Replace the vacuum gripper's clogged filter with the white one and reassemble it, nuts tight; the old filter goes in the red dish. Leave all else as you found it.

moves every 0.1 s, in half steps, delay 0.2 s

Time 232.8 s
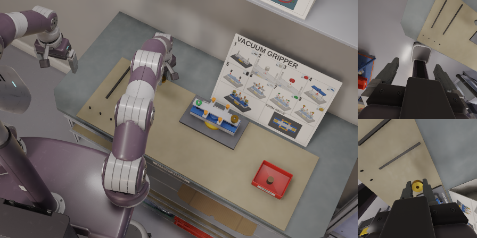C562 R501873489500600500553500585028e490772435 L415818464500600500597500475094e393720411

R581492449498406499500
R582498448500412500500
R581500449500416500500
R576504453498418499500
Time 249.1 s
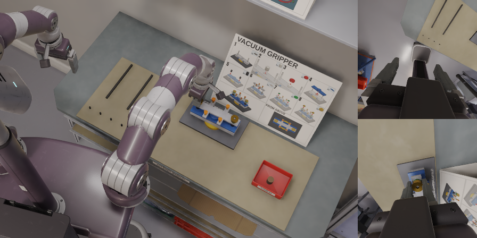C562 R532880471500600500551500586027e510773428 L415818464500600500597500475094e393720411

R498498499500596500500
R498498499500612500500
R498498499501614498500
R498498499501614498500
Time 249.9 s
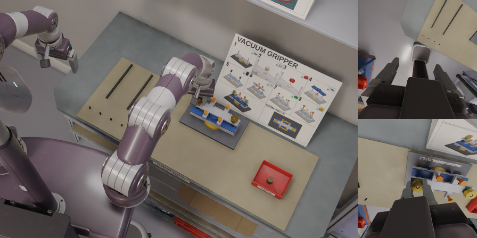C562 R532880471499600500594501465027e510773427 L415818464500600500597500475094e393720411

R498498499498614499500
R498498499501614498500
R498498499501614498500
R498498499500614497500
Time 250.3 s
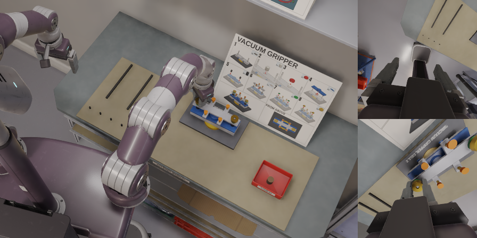C562 R532880471499600500532500405027e510773427 L415818464500600500597500475094e393720411

R498498499500616497500
R497498500501614498500
R497498500501614498500
R497498500501614498500
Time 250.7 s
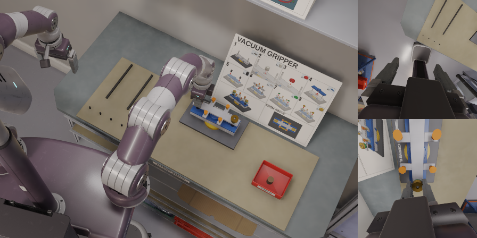C562 R532880470500600500438500422027e510773428 L415818464500600500597500475094e393720411

R497498500501614498500
R497498500501614498500
R498498499501604498500
R498498499501560498500
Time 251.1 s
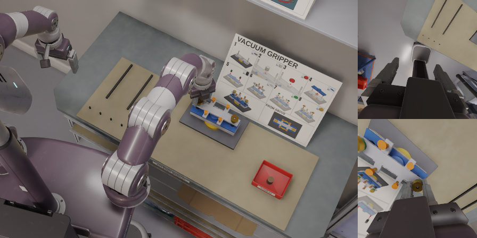C562 R532880470500600500400500499027e510773428 L415818464500600500597500475094e393720411

R498498499500518497500
hold
hold
R498498499500500500510
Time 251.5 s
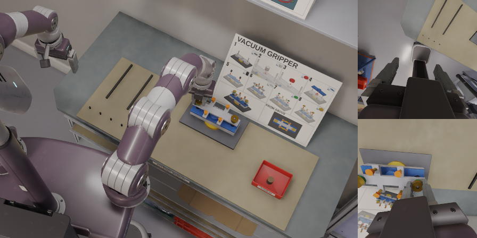C562 R532880470500600500403500526027e510773428 L415818464500600500597500475094e393720411

R498498499500500500509
R498498499
hold
R498498499501490498500
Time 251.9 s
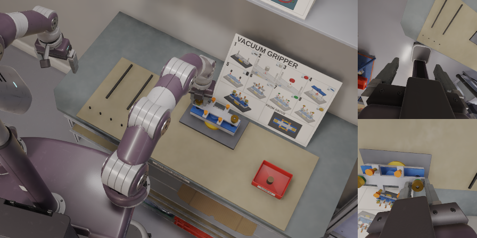C562 R532880471500600500403500526036e510773428 L415818464500600500597500475094e393720411

R498498499500448500500
R500498497500406500500
R500498497500392500500
R498498499500390500500
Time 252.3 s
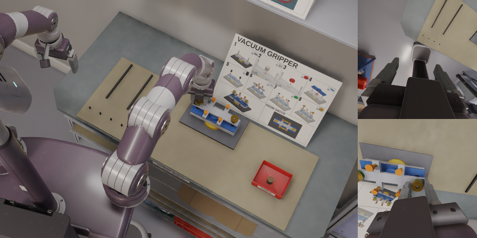C562 R532880471500600500401500488036e510773428 L415818464500600500597500475094e393720411

R498498499500390500500
R497498498500390500500
R498498499499390502500
R498498499499390502500
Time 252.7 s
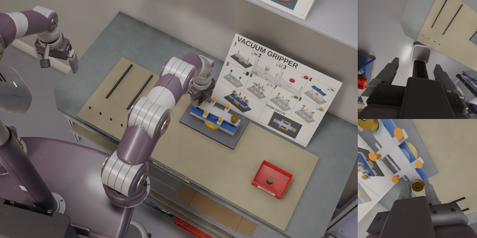C562 R532880471501600500436500423036e509773428 L415818464500600500597500475094e393720411

R500498497500390500500
R500498497500390500500
R498496499500390500500
R498496499499390502500
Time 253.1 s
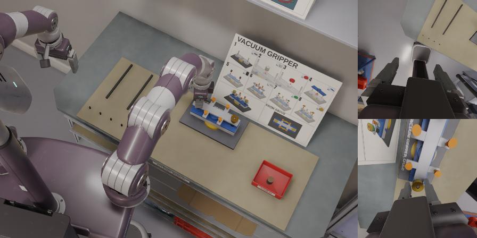C562 R532880471500600500526500403036e510773428 L415818464500600500597500475094e393720411

R498498499499390502500
R498498499500390500500
R497498498500388500500
R497498498500388500500
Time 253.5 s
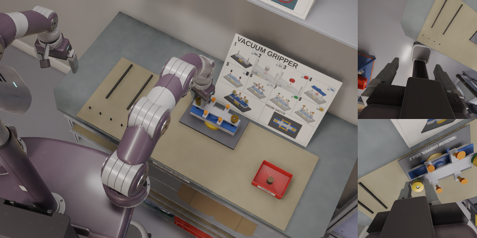C562 R532880471500600500585500447036e510773428 L415818464500600500597500475094e393720411

R500498497500390500500
R500498497500390500500
R498498499500390500500
R498498499500390500500
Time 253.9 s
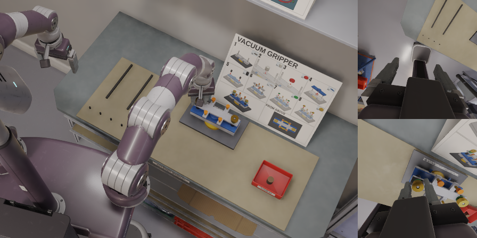C562 R532880470500600500595500530036e510773427 L415818464500600500597500475094e393720411

R498498499500390500500
R498498499500390500500
R498498499500390500500
R500498497500390500500
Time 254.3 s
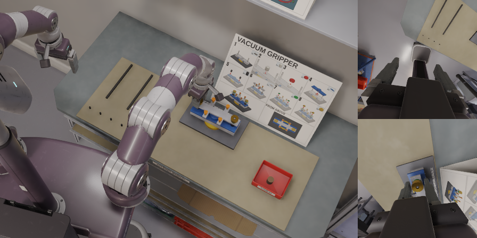C562 R532880471500600500530500595036e510773428 L415818464500600500597500475094e393720411

R498498496500390500500
R497498498500402500479
R498498499500442500500
R498496499500482500500
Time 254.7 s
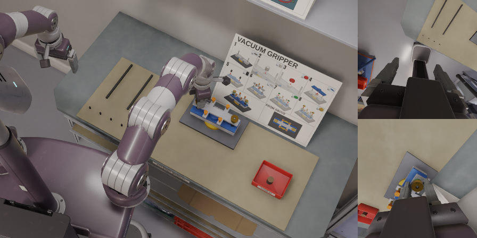C562 R532880470500600500458500591036e510773428 L415818464500600500597500475094e393720411

hold
R498496499500512500500
R498498499500554500500
R498498499500594500500
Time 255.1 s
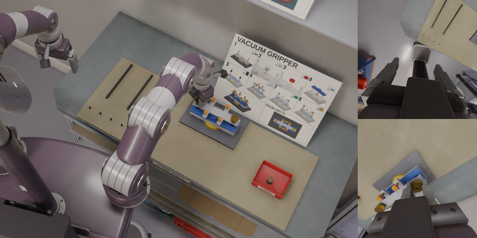C562 R532880470500600500447500585027e510773428 L415818464500600500597500475094e393720411

R498498499501610498500
R498498499501614498500
R498498499500614500500
R498498499500612500500
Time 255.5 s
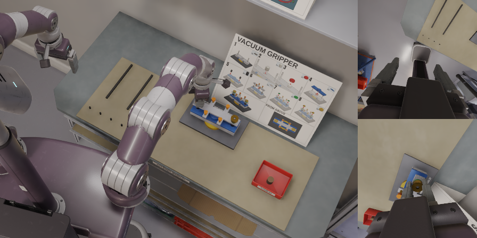C562 R532880470500600500512500599027e510773428 L415818464500600500597500475094e393720411

R498498499501612498500
R498498499501614498500
R498498499498614499500
R498498499498612499500
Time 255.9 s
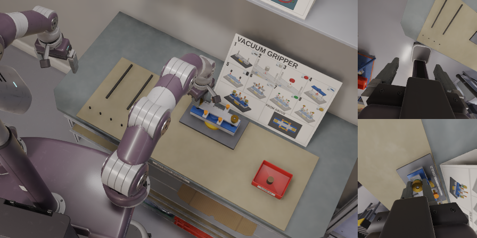C562 R532881471499600500590501544027e510773428 L415818464500600500597500475094e393720411

R498498499501612498500
R498498499501614498500
R498498499500614497500
R498498499500614497500
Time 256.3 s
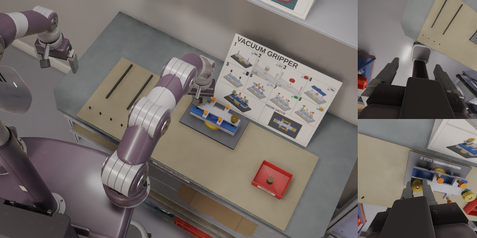C562 R532881471499600500595501470027e510773428 L415818464500600500597500475094e393720411

R498498499501612498500
R498498499501612498500
R498498499498614499500
R498498499498602499500
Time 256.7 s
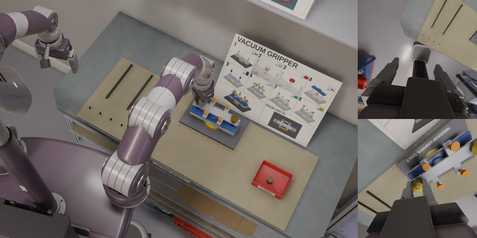C562 R532881471500600500538501407027e510773427 L415818464500600500597500475094e393720411

R498498499500560497500
hold
R497498500500502500500
hold
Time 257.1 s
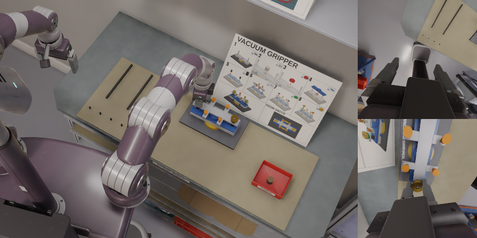C562 R532881470500600500479500402027e510773428 L415818464500600500597500475094e393720411

hold
R498498499500548500500
R498498499500596500500
R497498500500612500500
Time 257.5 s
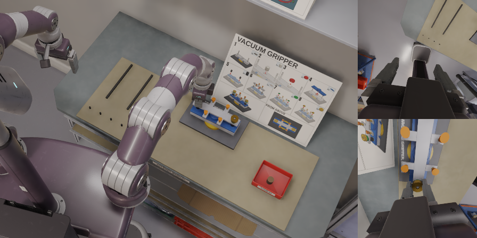C562 R532881470500600500464500407027e510774428 L415818464500600500597500475094e393720411

R497498500501608498500
R497498500501584498500
R497498500500556500500
R498498499500532500500
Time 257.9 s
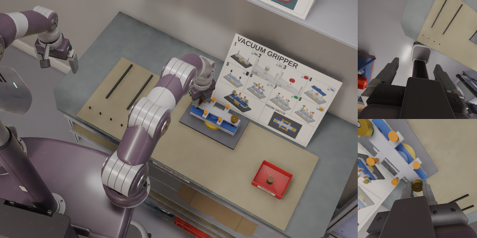C562 R532881470500600500408500461027e510773428 L415818464500600500597500475094e393720411

hold
hold
hold
R498498499500504500514
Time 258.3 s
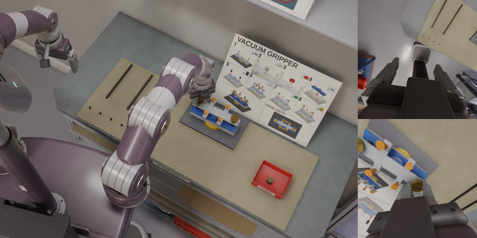C562 R532881470500600500405500468027e510774428 L415818464500600500597500475094e393720411

hold
hold
hold
R498488499
R498470499
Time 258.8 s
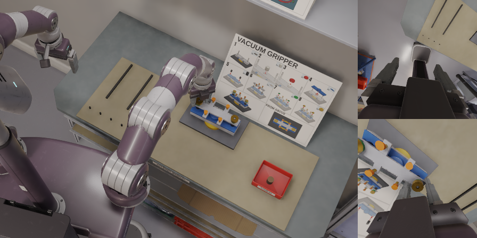C562 R532881471500600500405500470041e510774428 L415818464500600500597500475094e393720411

R495444493
R491420485
R481416467500500500519
R466430440
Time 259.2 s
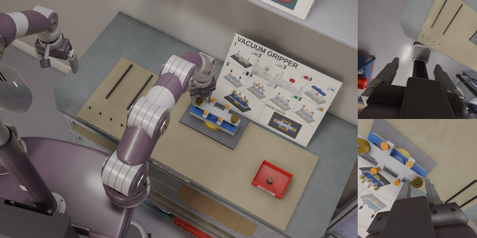C562 R532872470500600500405500470041e508764425 L415818464500600500597500475094e393720411

R455452421
R449470413
R452480419
R461486433
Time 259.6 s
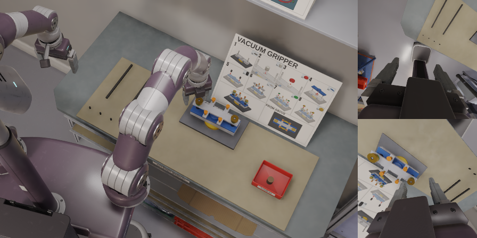C562 R524859456500600501405501470060e503747415 L415818464500600500597500475094e393720411

R475492454
hold
R497500495
hold
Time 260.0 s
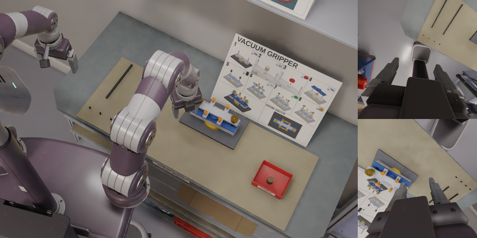C562 R517856444500600501405501470060e500741410 L415818464500600500597500475094e393721411

hold
hold
hold
hold
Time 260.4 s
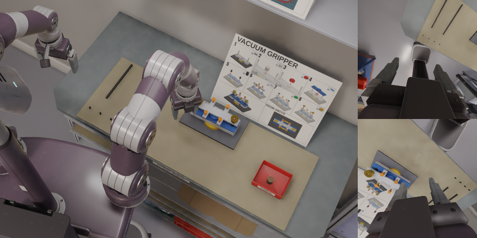C562 R517857444500600500405500470060e500742410 L415818464500600500597500475094e393720411

hold
hold
hold
hold
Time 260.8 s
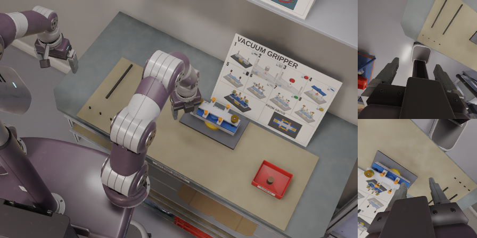C562 R517857444500600500405500470060e500742410 L415818464500600500597500475094e393720411

hold
hold
hold
hold
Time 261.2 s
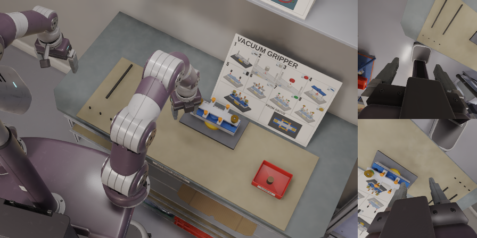C562 R517857444500600500405500470060e500742410 L415818464500600500597500475094e393720411

hold
hold
hold
hold
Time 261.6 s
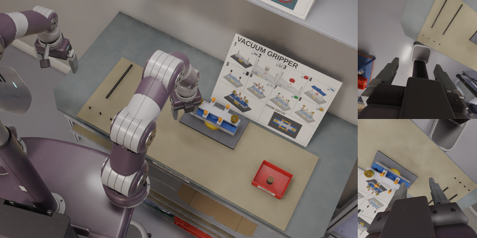C562 R517857444500600500405500470060e500742410 L415818464500600500597500475094e393720411

done
